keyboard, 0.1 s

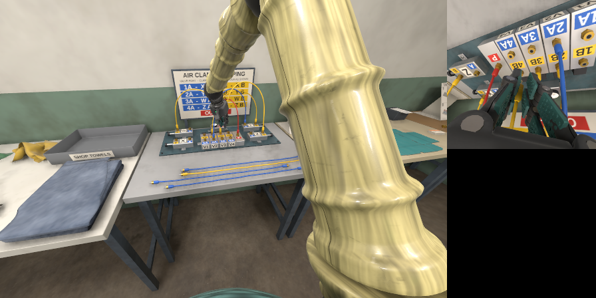R 3 360 793, 20 88 43, -90 0 43, 13. Base. Head -18 34. Camera 509, 0 57 82, 100 0 0

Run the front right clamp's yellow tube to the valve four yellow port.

> d7 f3 w16 x6
